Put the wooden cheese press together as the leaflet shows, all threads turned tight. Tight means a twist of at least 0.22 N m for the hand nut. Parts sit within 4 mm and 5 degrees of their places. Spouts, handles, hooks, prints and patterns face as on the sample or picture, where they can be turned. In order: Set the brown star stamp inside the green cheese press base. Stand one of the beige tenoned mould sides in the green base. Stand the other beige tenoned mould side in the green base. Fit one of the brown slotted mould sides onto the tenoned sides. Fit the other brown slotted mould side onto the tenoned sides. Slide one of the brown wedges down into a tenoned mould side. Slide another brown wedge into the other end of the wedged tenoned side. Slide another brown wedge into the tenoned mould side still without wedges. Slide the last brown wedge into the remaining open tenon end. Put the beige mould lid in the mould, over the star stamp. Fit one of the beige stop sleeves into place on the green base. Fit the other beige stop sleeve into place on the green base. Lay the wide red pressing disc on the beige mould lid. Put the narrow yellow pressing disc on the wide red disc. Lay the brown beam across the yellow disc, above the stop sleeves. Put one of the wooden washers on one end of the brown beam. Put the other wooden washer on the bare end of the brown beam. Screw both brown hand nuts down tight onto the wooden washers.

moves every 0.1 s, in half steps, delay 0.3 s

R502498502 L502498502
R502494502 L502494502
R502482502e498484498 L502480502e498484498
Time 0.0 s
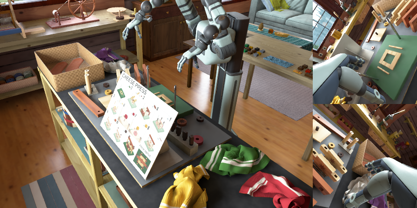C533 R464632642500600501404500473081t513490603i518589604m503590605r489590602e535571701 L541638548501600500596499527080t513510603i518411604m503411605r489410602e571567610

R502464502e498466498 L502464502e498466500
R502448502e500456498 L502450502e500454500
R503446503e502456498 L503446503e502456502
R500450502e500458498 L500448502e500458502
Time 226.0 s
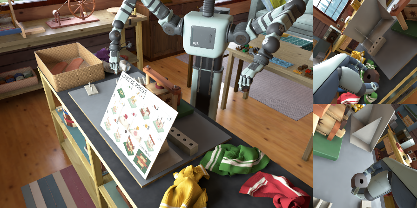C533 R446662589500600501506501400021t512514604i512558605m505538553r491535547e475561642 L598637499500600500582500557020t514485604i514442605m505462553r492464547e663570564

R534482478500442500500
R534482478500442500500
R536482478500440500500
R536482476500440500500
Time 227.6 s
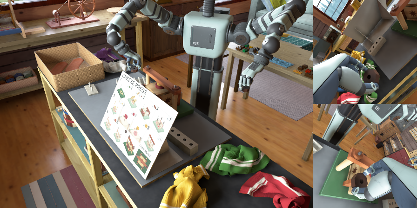C533 R473649568500600500599500517021t512514604i512558605m505538553r491535547e476572616 L598637499500600500582500557021t514485605i514442605m505462553r492464547e663570564

R543478472500442500500
R544476470500442500500
R543476470500444500500
R529484481500462500500
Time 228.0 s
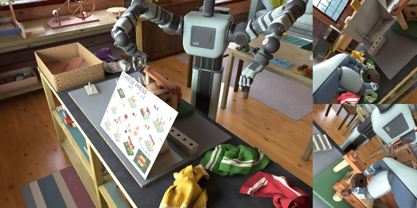C533 R481644562500600500582500557021t512514604i512558605m505538553r491535547e480576608 L598638499500600500582500557021t514485605i514442605m505462553r492464547e663570564

hold
R501498504
hold
hold
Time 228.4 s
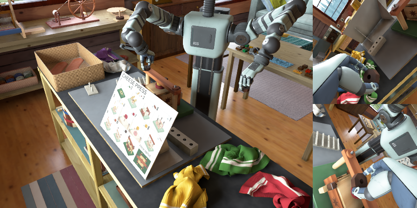C533 R489640555500600500555500583021t512514604i512558605m505538553r491535547e485579601 L598638499500600500582500557021t514485605i514442605m505462553r492464547e663570564

R501500504500500500500
hold
R499502504
hold
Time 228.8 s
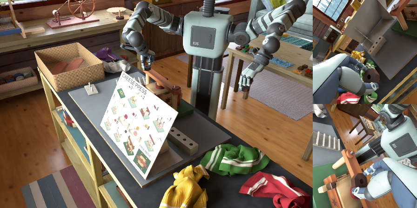C533 R489640555500600500556500583021t512514604i512558605m505538553r491535547e485579601 L598637499500600500582500557021t514485605i514442605m505462553r492464547e663570564

hold
hold
R522488487500476500500e529496481
R543476472500454500500e556494467
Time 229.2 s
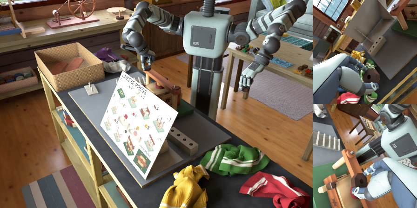C533 R489640556500600500555500583021t512514604i512558605m505538553r491535547e485579601 L598638499500600500582500557021t514485605i514442605m505462553r492464547e663570564

R552472466500452500500e560498464
R545478472500464500500e547504471
R525488484498480500500
R506496499498492500500
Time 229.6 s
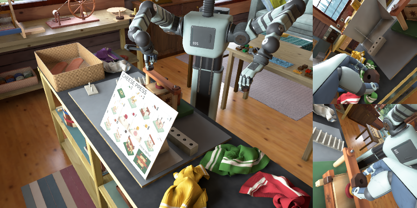C533 R495638552500600500537500593021t512514604i512558605m505538553r491535547e491578597 L598638499500600500582500557021t514485605i514442605m505462553r492464547e663570564

Lt500476494
R497498505
B500501499
B500504493
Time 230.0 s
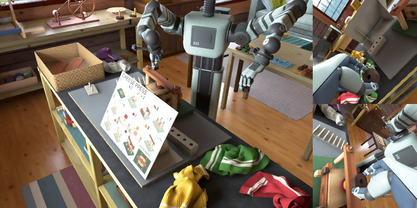C533 R499635548499600500525500597021t512514604i512558605m505538553r491535547e497578594 L598638499500600500582500557021t514485605i514442605m505462553r492464547e663570564

B500510481
Lt503477494 B501517466
B502523453
B502529442
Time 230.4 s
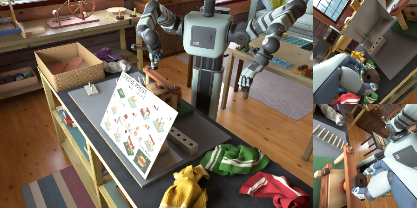C533 R499635549499600500526500596021t512514604i512558605m505538553r491535547e498578594 L597637499500600500583500555020t512485605i514442605m505462553r492464547e663570564

B502533433
B503536427
B504538423
B504539422
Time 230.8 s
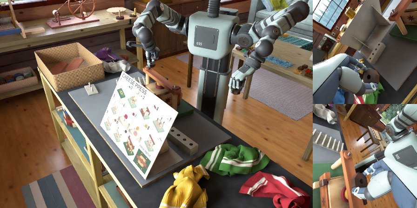C533 R494635558499600500542500591021t512514604i512558605m505538553r491535547e501578603 L582638492500600500591500541020t513485605i514442605m505462553r492464547e658570544

B503537425
B503534430
B502530438
B502525448
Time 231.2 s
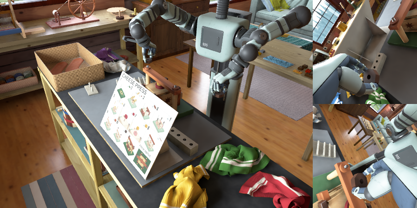C533 R490635569499600500559500580021t512514604i512558605m505538553r491535547e505578612 L564638487500600500598500522020t513485605i514442605m505462553r492464547e650570526

B501520460
B501513474
B500506488
hold
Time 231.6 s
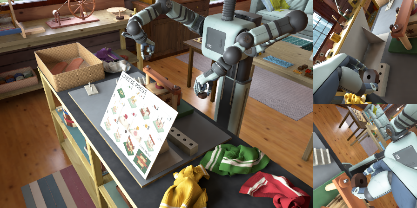C533 R489635581499600500573500568021t512514604i512558605m505538553r491535547e512578621 L546638486500600500600500504020t513485605i514442605m505462553r492464547e636569507

hold
hold
hold
hold
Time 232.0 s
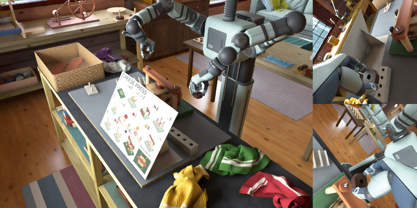C533 R489635582499600500575500567021t512514604i512558605m505538553r491535547e513578622 L544637487500600500600500502020t513485605i514442605m505462553r492464547e635569505

R502514502 L492500520500484500500
R502530502e503508487 L482500541500466500500
R501536504e503510485 L479498554500450500500t503477494
R501530504e499512488 L479498554500444500500
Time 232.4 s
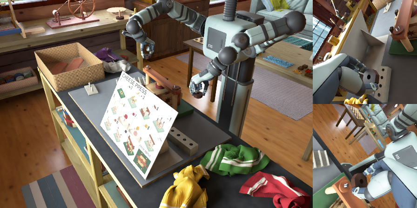C533 R489636582499600500575500567021t512514604i512558605m505538553r491535547e513578621 L544638487500600500600500505020t513485605i514442605m505462553r492464547e635569505

R503518503e498512492 L480498549500440500500
Re499508496 L481500543502438500500
L482500541502438500500
L482498541500438498500
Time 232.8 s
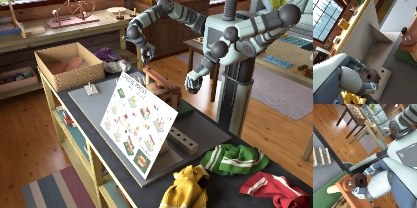C533 R489643582500600500575500567021t512514604i512558605m505538553r491535547e514579619 L540638498500600499590500543020t514485605i514442605m505462553r492464547e627562511

R501500504 L482498539500438498500
R501500504 L480500539500436500500
L482500539500436502500
L482500539500436500500
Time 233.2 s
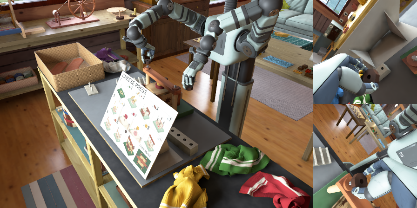C533 R489643582499600500575500567021t512514604i512558605m505538553r491535547e514579619 L536638505501600499567500574020t514485605i514442605m505462553r492464547e615555520

L480502537500438500500
L478504540500438500500
L476506540500438500500
L477508542500442500500
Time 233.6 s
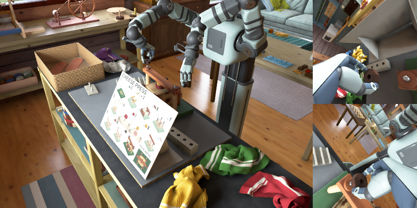C533 R489643582499600500575500567021t512514604i512558605m505538553r491535547e514579619 L532639513500600499523501597020t514485605i514442605m505462553r492464547e593553537

L476512538500450500500e431534560
L479514533500460500500e444534553
L488510519500478500500e466524530
L497504507
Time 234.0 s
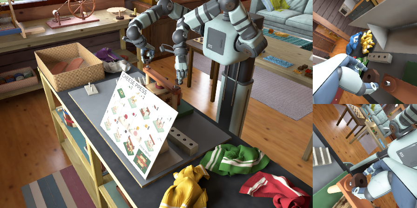C533 R489643582500600500575500567021t512514604i512558605m505538553r491535547e514579619 L526641522500600500481500598020t514485605i514442605m505462553r492464547e577559549

hold
hold
hold
hold
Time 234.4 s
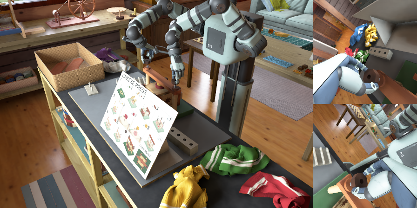C533 R489643582500600500575500567021t512514604i512558605m505538553r491535547e514579619 L524643525500600500471501596020t514485605i514442605m505462553r492464547e573561553

R505510503500500498500 L502504502502500498500
R507520503 L504510501
R505524503 L504516499502500498500
R504518501 L502516500
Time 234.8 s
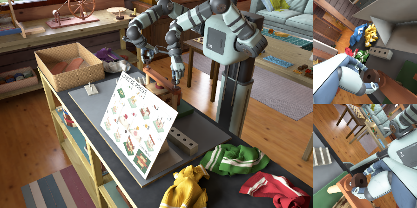C533 R489643582500600500575500567021t512514604i512558605m505538553r491535547e514579619 L524643525501600500472500596020t514485605i514442605m505462553r492464547e573561553

R504510501
L502502502
hold
hold
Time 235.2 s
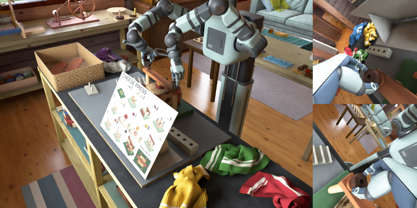C533 R489647582500600500575500567021t512514604i512558605m505538553r491535547e513581618 L525646525502600501472500596021t514485605i514442605m505462553r492464547e572563553

R504502499502528500500 L502500500500526500500
R504502499502558498500 L502500500500556500500
R506502499500586498500 L502500500500586500500
R505504497500602500500 L500500500500604502500
R505502495500612500500 L500500502500614502500
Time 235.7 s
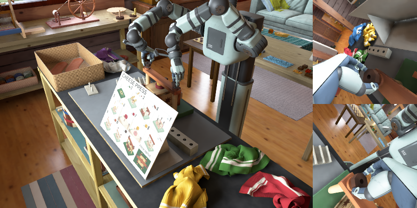C533 R490647582500600501582499557021t512514604i513558605m505538553r491535547e511581621 L524646524503600500484500599021t514486605i513442605m505462553r492464547e575560551

R505502495500614500500 L500502502500614502500
R503502493500614500500 L500502502500614502500
R501502494500614500500 L500502502500614502500e584522387
R501502494498614498500 L500502502500616502500
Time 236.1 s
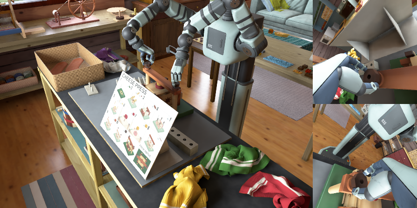C533 R490647581500600500599500488021t512514604i513558605m505538553r491535547e509575636 L524646524502600498555500583020t515485605i513442605m505462553r492464547e591553539

R499502494498614500500i503479493r500501500e517468576 L500502500500616502500
R497502497498614500500 L500502500500618500500t500477494
R497502497500614500500 L500502502498618502500
R495502497500614500500 L500502500498618502500
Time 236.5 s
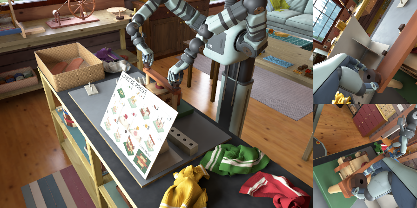C533 R490647581500600500560500420022t512513604i513557605m505538553r491536547e512566652 L523646525500600498599500517020t514485605i513442605m505462553r492464547e607559518

R496502499498614500500 L502502500498616502500
R496502499498614500500 L502502500498614500500
R496502501498616500500 L502502500498616500500
R496502501500614500500 L504502499498616500500
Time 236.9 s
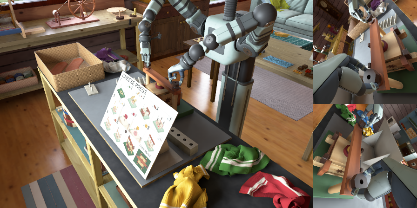C533 R489647580500600500484500401022t512513604i513556605m505538553r491536547e519559658 L523646526498600499579500438020t514485605i513442605m505462553r492464547e605566510

R496502501500612502500 L504502499498616500500
R497502503500614502500t504525494 L503502497498616500500
R499502504498616502500 L503502497498616498500
R499502504498616502500 L504500499498616498500
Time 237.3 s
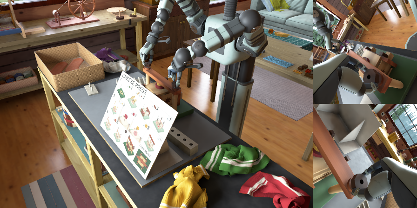C533 R488647581501600500417501444022t511513604i512557605m505538553r491536547e530552641 L524646526497600500507501400020t513485604i513441605m505462553r492464547e588572514

R501502504500614502500 L504500499498616498500
R503502505500614500500 L504500499498616500500e440514571
R503504505500608500500 L504498499498606500500
R505504503500570500500 L504498501498568498500t504478494i503524491
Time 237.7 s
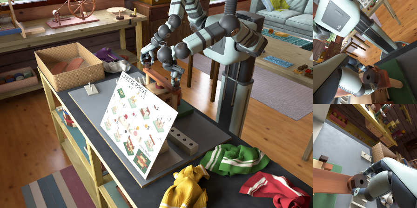C533 R488647582500600500402500521022t511513604i512556605m505538553r491536547e539556619 L524646526498600503431501428020t512485604i513441605m505462553r492464547e572579525

R504502501500528502500
L502498502498504500500
Rt506525494
Rt504520496i502485495 Lt502481496i503517495
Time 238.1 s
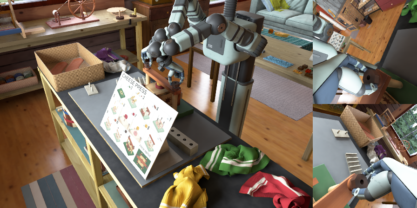C533 R488647582500600500432500573021t511513604i512557605m505538553r491536547e539563609 L525646526501600503402501481021t512486604i512442605m505462553r492464547e566579535

Rt501507499i501495499 Lt501494499i501506499
Rt499500500i500501500 Lt500501500i500499500
Rt499499500
Rt499499500 Li500499500
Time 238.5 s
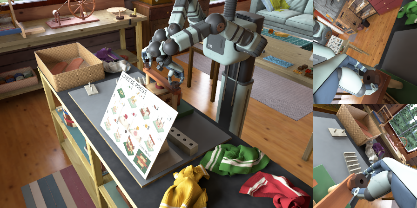C533 R488647582499600500432499573022t512513604i512558605m505538553r491536547e539563609 L525646526500600503402501482021t512486604i512442605m505462553r492464547e566579535

Rt500499500i501500500 Lt500501500
R502500502500492500500t500497500i500502500 L503500503498490500500t500503500i500498500
R502498500500456500500t501494500i500509500m500499503r500499502 L501500504498454500500t500505500i500492500m500501503r500501502
R502496500500416500500i500512500m500500505r500498505 L499500504498416500500i501490500m500500505r500501504
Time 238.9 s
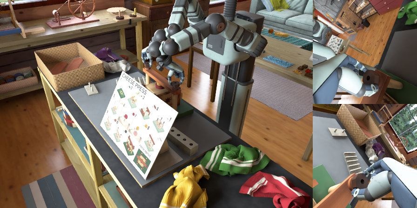C533 R488648582499600501432499573025t511511604i512559605m505538553r491536547e539564608 L525646525500600503402501482024t512488604i512440605m505462553r492464547e566579535

R504494499500394500500t501498500i500508500m500500506r500498505 L500500502500396500500t501501500i501493500m500500505r500501504
R506496499500390500500t501501500m500500505r500498505 L500500502500392500500m500500505r500501505
R504496499500390500500t501502500m500500504r500499504e466470596 L500500502500392500500m500501504r500501504
R502496502500390500500m500499503 L498500502500390498500t500499500m500501504r500501504
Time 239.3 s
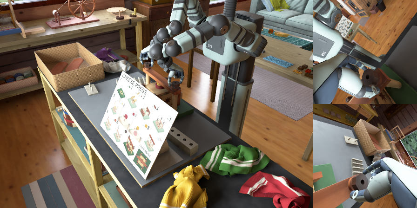C533 R488648581500600501405500532035t512506604i512570605m505537557r491534551e539556619 L524647525500600501423500437033t512492604i513431605m505463557r492465550e572578526

R501498504498390500500m500500502r500500502 L498500502500390498500
R501498504498390500500t500501500m500500502 L498498502500392498500
R501498504500388500500m500500501 L500498502500392500500
R500498502500390500500 L498498502502392500500e581482470
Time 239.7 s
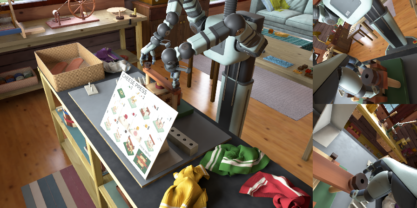C533 R489647581500600501411500455033t512508604i512570605m505537561r492533555e531551640 L524647525500600500490500400031t513491604i513431605m505464562r492466555e586573515

R500498502500388500500 L500498500502390500500
R500498500500388502500 L500498500500392500500
R500500500500388502500 L500498500500392500500
R502500502500390500500 L500498500500392500500
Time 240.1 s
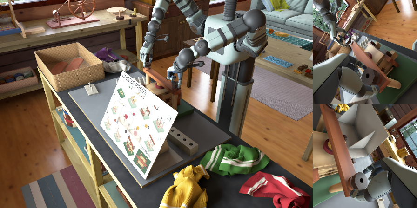C533 R489647581501600500469500405032t512509604i512570605m505537562r492533555e520558659 L524647525501600500563499423031t513491604i513431605m505464562r492466555e603568509

R502500502500390500500 L500498500500392500500
R502500502500388500500 L500498502500390500500
R503500503500390500500 L500498502500390500500
R505500503500390500500 L500498502500390500500
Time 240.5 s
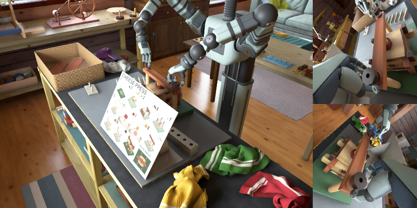C533 R489647581500600500538500407032t512509604i512570605m505537562r492533555e514564657 L524647525501600500598499480031t513491604i513431605m505464562r492466555e609564511

R505498503500390500500 L500498502500392500500
R505498503500390500500 L502498502500392500500e413494589
R505500503502390500500 L502498500500390500500
R504500501502392502500 L504500499500390500500
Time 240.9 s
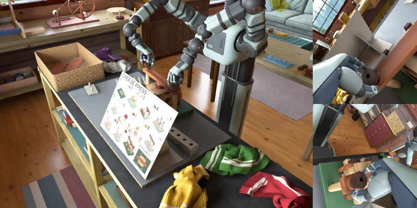C533 R489647581500600499596500472032t512509604i512570605m505537562r492533555e508574638 L524647525501600500578499563031t513491604i513431605m505464562r492466555e596554531

R504500501500392502500e524526425 L504500499500390500500
R504498501500398500500 L502498502500398500500
R504496501502434500500 L502498502500434500500
R502498502 L504498501500474500500
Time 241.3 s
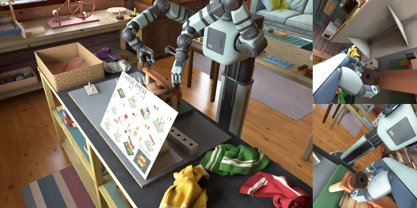C533 R489647581500600499592500540032t512509604i512570605m505537562r492533555e509580625 L524647525500600500520500598031t513491604i513431605m505464562r492466555e584556543

hold
R505498503500500500500
hold
Rt500502500i500498500 Lt500498500i500502500
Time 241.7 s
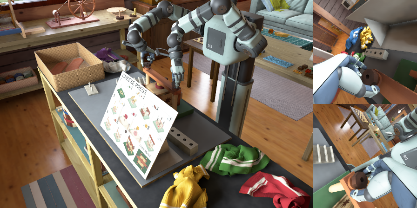C533 R489647581501600500569499572032t512509604i512570605m505537562r492533555e514582616 L524647525500600500480500598031t513491604i513431605m505464562r492466555e574562551

R502500500t500505500i500495500 Lt500495500i500505500
R504500499500502500500t500509500i500492500 L502500500500502500500t500491500i500509500
R504500501t500511500i500490500 L502498500t500489500i500511500
Rt500511500i500489500 L502498500500502500500t500489500i500511500
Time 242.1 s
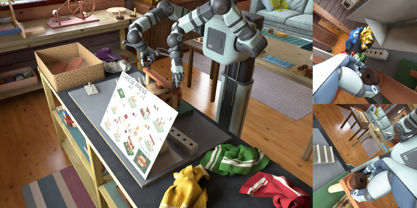C533 R489647581501600500569499572031t513510604i512569605m505537562r492533555e514582616 L524647525500600500481500598030t513490604i513432605m505464562r492466555e574561551

R502500502500502502500t500502500i500498500 Lt500497499i500503499
R502500502t501507498i502491498m500500499r500500499 Lt501488497i501511497m500500498r500500498
Rt502516496i503483495m500500497r500500498 Lt502480494i503519494m500500497
R502500502498504500500t502522494i503477493r500500497 L502498500500504500500t502478494i503520494r500500497
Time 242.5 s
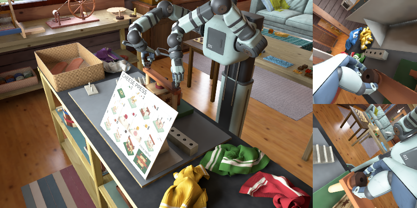C533 R489647581501600500570499572021t512517605i512562606m505537562r492533555e514582616 L524647525500600500482500598021t512485605i512439606m505464562r492466555e574561550

R502498502498528500500m500500497 L502498502500528500500t502476493i503522493m500500497
R502498502500556500500t502523494i503477493m500500497r500500498 L502498500500556502500t502476494m500500497r500500498
R502498500500584500500r500500498 L502498500500584502500r500500498
R502498500500602500500t504523494m500500497r500500498 L502498502500602502500m500500497r500500498
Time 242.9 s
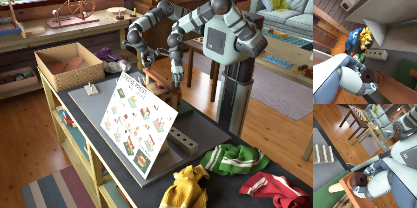C533 R489647581500600500572500569019t512517604i513561605m505537560r492534553e514582616 L524647525500600500485500599019t513484604i513440605m505464560r492466553e574561550

R502498500500612500500 L502498502500610502500
R502498500500614500500m500500498r500500498 L502500502500612502500t500476493m500500497r500500498
R502498500498612500500m500500498r500501498 L502500502500612502500e583514393
R502498500498614500500 L502500502500614502500
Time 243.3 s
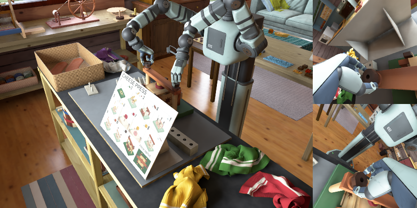C533 R489647581500600500599500513019t511518604i513561605m505537556r492534551e509579626 L524647525500600500546500589019t514484604i512440605m505464556r492466551e585555543

R502498500498614500500e513462587 L502500502498614502500m500499499r500499498
R500498500498614500500m500501499r500501498 L502500500498614502500
R500498500498612500500 L502500500498614502500
R500500500500614500500 L502500500498614502500
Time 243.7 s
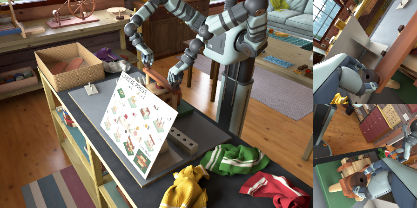C533 R489647581500600500577500436019t512517604i513561605m505537554r492534549e509571644 L524647525501600501596499528019t513484604i512440605m505464554r492466549e603556522

R500500500500614500500 L502500500498614502500r499499499
R500498500500614500500 L502500498498614500500
R502498500498614500500 L502500498498614500500
R502500500498612500500e545462437 L502500498498614500500
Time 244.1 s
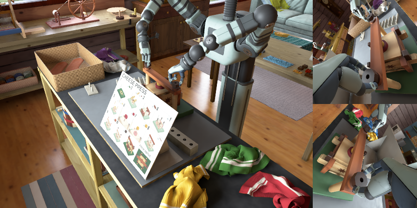C533 R489647581500600500505500400019t512517605i513561605m505538553r491535547e515563658 L524647526500600500587500450019t513483604i512440605m505463553r492465547e609565510

R502500500500614500500 L503500497498614500500
R502498500500614500500 L504500499498614498500t499478494
R502498500500616502500t504523493m500500499r500501500 L504500499498614498500
R502500500500616500500 L504498499498614498500
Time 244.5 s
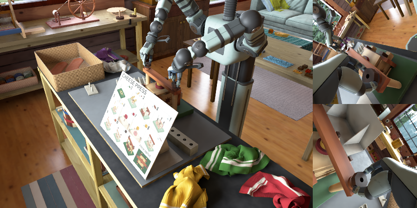C533 R489647582501600500424501435019t512517605i513561605m505538553r491535547e527553648 L524647525499600500513500401019t514482604i512439605m505463553r491464547e591572513

R502498500498616500500 L502498500498614498500
R502500500498616500500 L502498502496614499500
R502500500500616500500 L502498502496614499500e441512575
R504500501500608500500 L502496502498608498500
